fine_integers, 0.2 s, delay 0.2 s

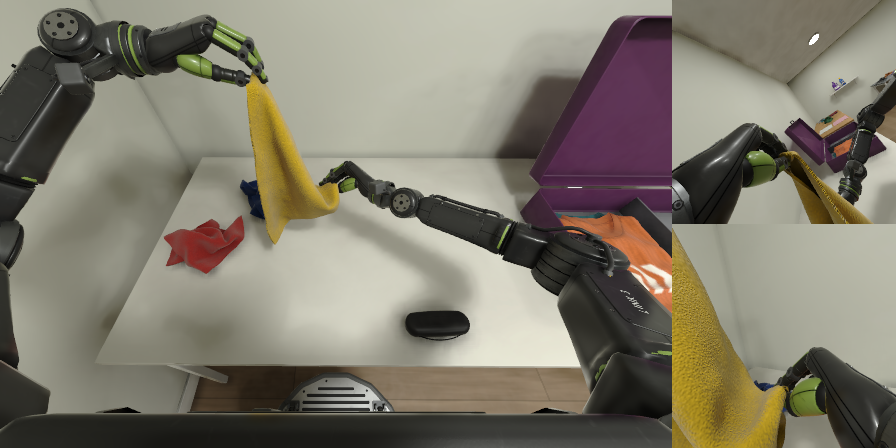R 590 29 210, 11 84 -53, 91 14 40, 0, tips 16 40 125, 22 51 126, 8 49 126, -12 47 122, -28 49 110. L 521 136 492, 9 -72 -68, -11 68 -73, 0, tips 17 -57 121, 20 -70 127, 4 -62 123, -13 -60 122, -27 -62 109. Base. Head 0 52. Camera 100 1 675, 61 0 -79, 0 -100 0
58989,2886,20986,-13711,-19952,-11863,0,1626,4044,12504,2197,5135,12600,760,4915,12556,-1208,4742,12168,-2764,4893,10964,52071,13625,49213,-2081,28389,-12293,0,1719,-5680,12117,2044,-6982,12651,355,-6161,12311,-1286,-5971,12159,-2746,-6242,10948,0,0,0,12,9061

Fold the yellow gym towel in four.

60263,932,21569,-13493,-20806,-11685,0,2035,8191,10142,1791,2704,11420,479,3876,11862,-1209,4744,12172,-2799,4975,10958,52496,14038,48052,-2282,28389,-12097,0,2032,-8448,10274,2047,-4256,11706,385,-5836,12181,-1288,-5964,12162,-2740,-6238,10950,-6,8,0,-11,9072
